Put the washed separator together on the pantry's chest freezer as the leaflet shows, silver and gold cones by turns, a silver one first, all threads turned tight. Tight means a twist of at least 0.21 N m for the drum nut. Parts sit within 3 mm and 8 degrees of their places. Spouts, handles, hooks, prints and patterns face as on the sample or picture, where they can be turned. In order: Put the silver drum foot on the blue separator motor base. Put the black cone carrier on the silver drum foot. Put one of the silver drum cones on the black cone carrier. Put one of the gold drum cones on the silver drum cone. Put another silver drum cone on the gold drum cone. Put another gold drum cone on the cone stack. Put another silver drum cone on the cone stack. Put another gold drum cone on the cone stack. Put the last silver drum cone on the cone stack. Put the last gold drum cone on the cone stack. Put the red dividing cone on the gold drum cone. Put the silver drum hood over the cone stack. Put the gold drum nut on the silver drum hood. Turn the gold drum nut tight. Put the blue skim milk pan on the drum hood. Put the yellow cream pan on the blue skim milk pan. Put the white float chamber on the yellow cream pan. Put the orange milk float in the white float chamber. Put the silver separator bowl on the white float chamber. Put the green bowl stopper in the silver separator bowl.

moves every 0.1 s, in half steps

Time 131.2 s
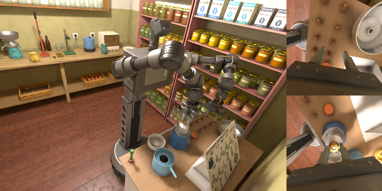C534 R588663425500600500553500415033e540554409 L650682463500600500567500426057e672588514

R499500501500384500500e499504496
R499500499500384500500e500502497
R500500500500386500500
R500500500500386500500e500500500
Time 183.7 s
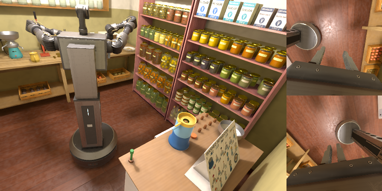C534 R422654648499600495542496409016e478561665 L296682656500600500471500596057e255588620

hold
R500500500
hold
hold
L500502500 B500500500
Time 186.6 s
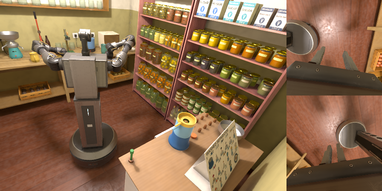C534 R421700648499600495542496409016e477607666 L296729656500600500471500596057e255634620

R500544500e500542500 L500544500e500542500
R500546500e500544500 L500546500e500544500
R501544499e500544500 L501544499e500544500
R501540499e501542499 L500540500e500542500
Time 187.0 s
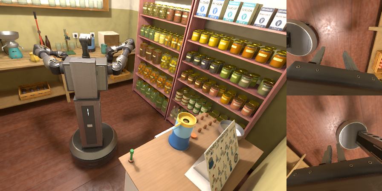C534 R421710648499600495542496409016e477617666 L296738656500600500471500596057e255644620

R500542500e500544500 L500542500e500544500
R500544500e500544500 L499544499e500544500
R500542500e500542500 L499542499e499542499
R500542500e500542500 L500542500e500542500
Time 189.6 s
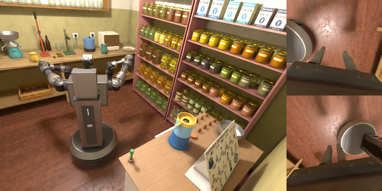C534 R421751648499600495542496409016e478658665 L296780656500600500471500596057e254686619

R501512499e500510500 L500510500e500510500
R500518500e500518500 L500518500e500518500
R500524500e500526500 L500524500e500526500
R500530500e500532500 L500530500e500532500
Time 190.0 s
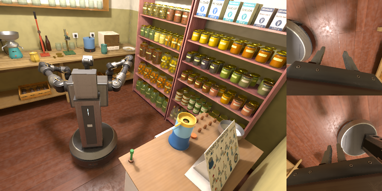C534 R421755648499600495542496409016e478662665 L296783656500600500471500596057e255689619

R500538500e500538500 L500538500e500538500
R500544500e499542501 L500544500e500542500
R500548500e497546503 L500548500e501546501
R500550500e498548504 L500550500e501548501
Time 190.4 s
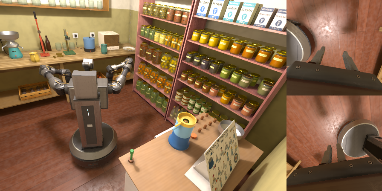C534 R421763648499600495542496409016e478671666 L296792656500600500471500596057e255698620

R500546500e499546501 L500548500e500546500
R500546500e499546501 L501546499e500544500
R500542500e500544500 L501542499e500542500
R500542500e500544500 L500542500e500542500
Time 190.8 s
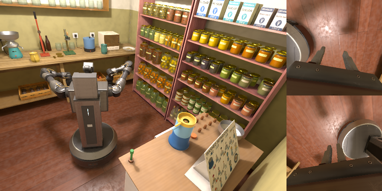C534 R421773648499600495542496409016e477680666 L296802656500600500471500596057e255707620

R500542500e500542500 L500542500e500544500
R500540500e500540500 L500540500e500542500
R500538500e500538500 L500538500e499540499
R500538500e500538500 L500538500e500538500
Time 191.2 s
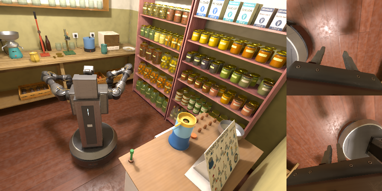C534 R421782648499600495542496409016e477689666 L296810656500600500471500596057e255716620

R500540500e500540500 L500540500e500538500
R500540500e500540500 L500540500e500538500
R500540500e500540500 L500540500e500540500
R500540500e500540500 L500538500e499540499
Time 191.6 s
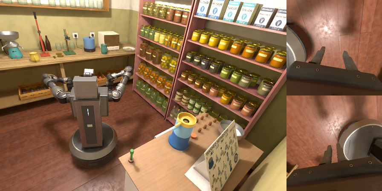C534 R421790648499600495542496409016e477697666 L296819656500600500471500596057e255724620

R499540499e500540500 L500540500e499542499
R499540499e501540499 L499540499e499542499
R500544500e500544500 L500544500e500544500
R500544500e500544500 L500544500e500544500
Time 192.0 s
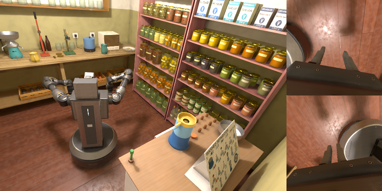C534 R421799648499600495542496409016e477706666 L296827656500600500471500596057e254733620

R501542499e501544499 L500544500e500544500
R501544499e501546499 L500544500e500544500
R500546500e500548500 L500546500e500546500
R500550500e499550501 L500550500e500548500
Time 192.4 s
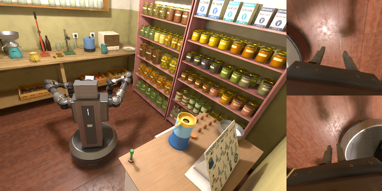C534 R421808648499600495542496409016e477715666 L296837656500600500471500596057e255742620

R500546500e500544500 L500546500e500546500
R500544500e500544500 L500542500e500544500
R500544500e500546500 L500544500e500546500
R500546500e500546500 L500546500e500546500
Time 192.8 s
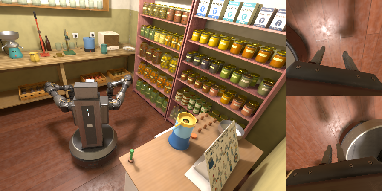C534 R421818648499600495542496409016e477725666 L296846656500600500471500596057e255752620

R500544500e500544500 L500546500e500546500
R500544500e500544500 L500544500e500544500
R500542500e500544500 L500542500e500544500
R500542500e501542499 L500540500e500542500
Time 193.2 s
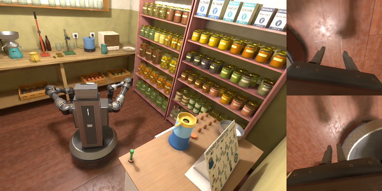C534 R421827648499600495542496409016e477734666 L296855656500600500471500596057e255761620

R500544500e500544500 L501544499e500544500
R500546500e500544500 L501546499e500544500
R500544500e500544500 L500544500e500544500
R500542500e501542499 L500542500e500544500
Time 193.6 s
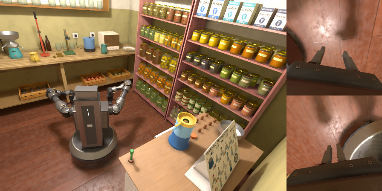C534 R421836648499600495542496409016e477743666 L296865656500600500471500596057e255770620

R500544500e500544500 L500544500e500544500
R500542500e500544500 L500542500e500544500
R500538500e501540499 L500538500e499540499
R500532500e503534494 L500532500e499536499
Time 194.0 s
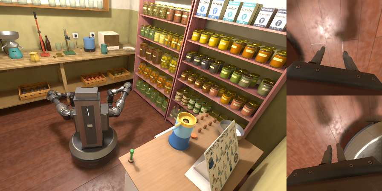C534 R421845648499600495542496409016e477752666 L296873656500600500471500596057e255779620

R500524500e503526494 L500524500e499528499
R500518500e501518499 L500516500
R500510500e500510500 L500510500
hold
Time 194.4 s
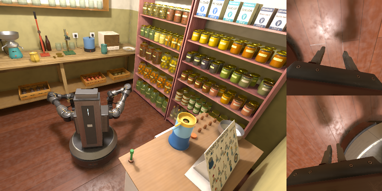C534 R421848648498600495542496409016e478756665 L296877656500600500471500596057e254783619

hold
hold
hold
R489506515508500506500 L488506516508500506500
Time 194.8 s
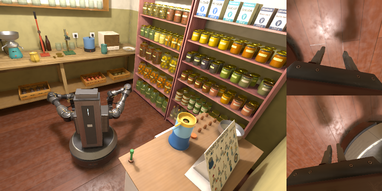C534 R421849649498600495542496409016e478756665 L296877656500600500471500596057e254783619

R477510534519500512500 L476510536519500512500
R463514555530500521500 L462518553529500520500
R453514567537500526500 L454520566537500526500
R448516571540500529500 L451522571540500529500
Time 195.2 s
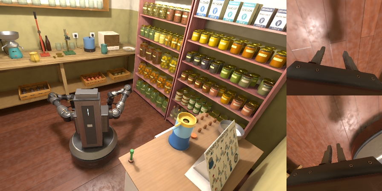C534 R413851660483597517541522411016e478760667 L288881668485596522473475593057e255786620

R450514570538500527500 L451520568538500527500e508520512
R462510556531500523500 L461514555531500523500e508518512
R471506540523500517500 L471508540523500517500e504514504
R485504522 L485504522514500509500e503508503
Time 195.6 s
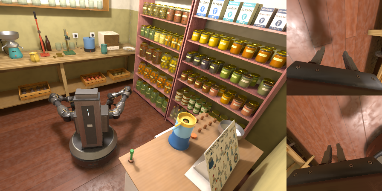C534 R406854671470589535536544418016e477767670 L280883678472587540478454586057e256789622

R494502508506500503500
L500500500
hold
hold
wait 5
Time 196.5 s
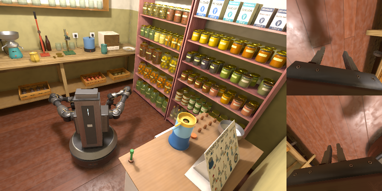C534 R405853671470588536536546419016e477768670 L280884678471587541478452585057e257790622

L507502502499502499500
L517506506499506496500
L529510511499510493500e499518501
L540514515500516492500e497524500
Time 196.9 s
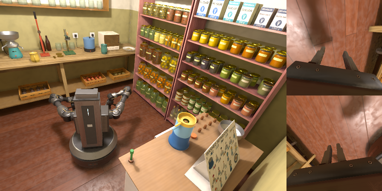C534 R405854671470588536536546419016e477768670 L285885680476588542481454587057e257791623

L553516520501520489500e496534498
L563514524502522487500e497538500
L572512529504526483500e496542496
L581510532506530483500e499548496
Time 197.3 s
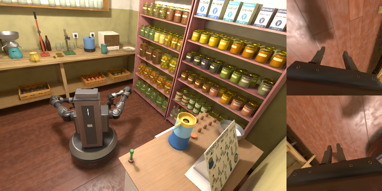C534 R405853671470588536536546419016e477768670 L298888685493589546492454588057e256799623

L583506538509532481500e498556491
L584500542515534481500e498560489
L580490546518534481500e494560484
L574482552524534481500e497564481
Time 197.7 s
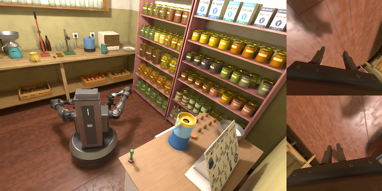C534 R405854671470588536536546419016e477768670 L315887694516583553506445584057e256810621

L567476556529534484500e498570477
L555474555536530489500e500576473
L543470556539526492500e503578470
L520468558543522496500e505580463
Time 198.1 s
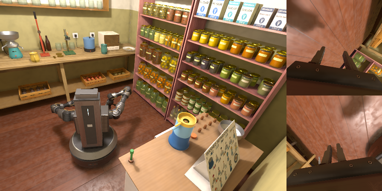C534 R405854671470588536536546419016e477768670 L326882706533567567517426565057e257825617

L496464558547516501500e505580458
L470468554548508508500e505578452
L448474550547500514500e508578449
L426482540546494521500e511576444
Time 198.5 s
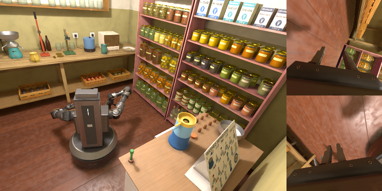C534 R405853671470588536536546419016e477768670 L318876716533545583526411538057e258840608

L402494529543486526500e513574440
L380502517538480533500e513570437
L361512502532474538500e515566433
L345520487526470544500e515562430
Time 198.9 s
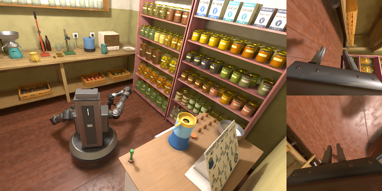C534 R405853671470588536536546419016e477768670 L293877719511528595544413520057e260854595

L334528469519466548500e516556429
L327538449510462550500e515550427
L326540431503460551500e515542427
L329544415498460551500e516536429
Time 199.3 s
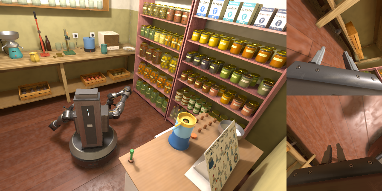C534 R405853671470588536536546419016e477768670 L257884708478520595566431530057e263864580

L335542401492462551500e516532429
L345542392485462549500e515528433
L355538385481462547500e514522438
L370534383480466543500e514518444
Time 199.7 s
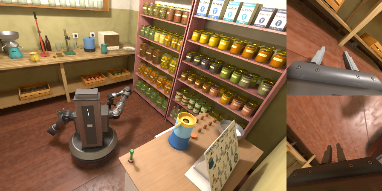C534 R405853671470588536536546419016e477768670 L226893685448518584574461554057e265869566

L385526385478470539500e514514447
L402522392479472533500e512512454
L417518400480474529500e510508461
L433514412480478523500e507506466
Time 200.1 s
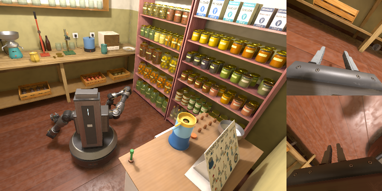C534 R405854671470588536536546419016e477768670 L206897663430515570569487572057e267871556

L447510427482482519500e507504472
L460506444487486515500e507504480
L475504463492490510500e505502487
L488500481497496506500e503502494
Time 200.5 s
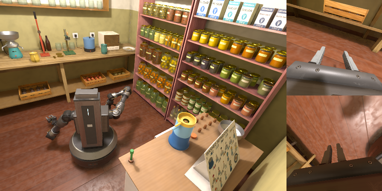C534 R405854671470588536536546419016e477768670 L199898653423514562563500578057e268872551

hold
L500500500
hold
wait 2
R482494489496500501500 L500510500
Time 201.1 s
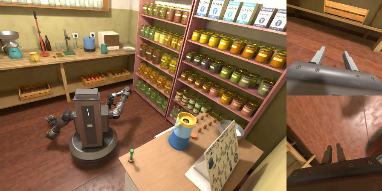C534 R405854671470588536536546419016e477768670 L199898652423514562563500578057e268872551

R461486481490502504500 L500522500
R438478470485502508500e452472500 L500530500
R423472462481502509500 L501530499
R414470456480502510500 L501530499
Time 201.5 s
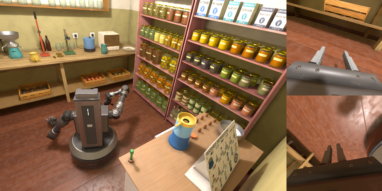C534 R394850666466590528533539414016e468763671 L199904652423514562563500578057e270874552

R412470456480502510500 L501530501
R412468456480502510500 L499528501
R413468458478502509500 L500530500
R413468458478502509500 L501528499
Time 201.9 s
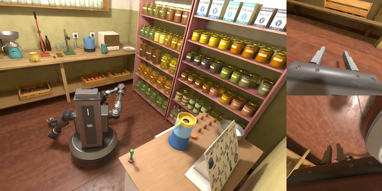C534 R376843656461591516529528409016e455760671 L199910652423513562563500578057e272875555

R413470458478502509500e445492496 L501526499
R416470458480502510500e448494496 L500514500
R421470461481502509500e451498496 L500506500
R436476469485502508500e460504498
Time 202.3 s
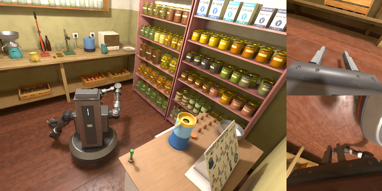C534 R358837648455589503526516405016e444759670 L199913652423513562563500578057e274876557

R456484478488500505500e473504497
R478492488
hold
hold
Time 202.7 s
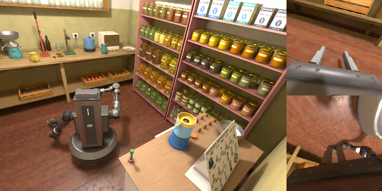C534 R352835645453588499526512404016e440759669 L199913652423514562563500578057e274876557

R501500501
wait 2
B501500499
B505500493
B512500481
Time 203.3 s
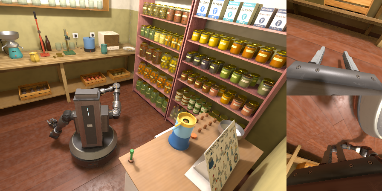C534 R353835646453588499525512404016e441759670 L200913654423514563564500577057e274876559

L500498503 B521499466
R501500501 L501498504 B530499453
B537498444
L501502501 B542498436
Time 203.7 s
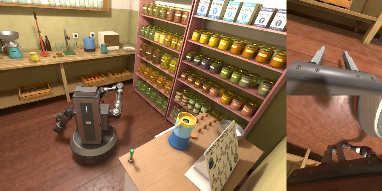C534 R364835662454588505512512402016e454759674 L213913690432514572573500568057e274876586

R503500500500502500500 B546497428
L501500501 B549497425
B549497425
B547497428
